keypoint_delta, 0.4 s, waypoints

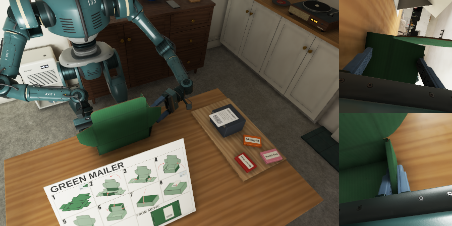R -290 830 575, 31 71 -63, -89 0 -45, 9. L -34 775 699, -69 19 -69, -19 -98 -8, 93. Base. Camera 1688, 3 74 67, 100 -4 0

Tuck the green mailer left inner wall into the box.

R500506499494498495510498503 L442482485514551478549529496 B500500500
